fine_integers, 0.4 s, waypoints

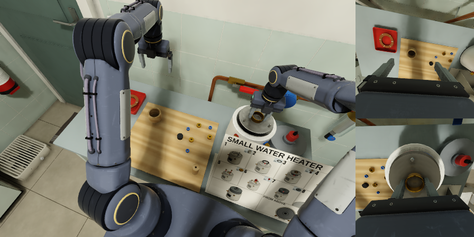R 558 -150 201, 0 0 -100, 6 -100 0, 50. L 582 316 312, 0 0 -100, 7 -100 0, 110. Base. Head 20 56. Camera 42 24 812, 53 19 -83, 34 -94 0
55815,-15021,20103,31379,885,-14,4964,58241,31575,31152,-31381,-1118,64,11000,0,0,0,3453,9705

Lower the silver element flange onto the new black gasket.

55840,-15024,19356,31377,894,-18,6964,58216,31581,31171,-31370,-1117,59,11000,4,5,0,3426,9696
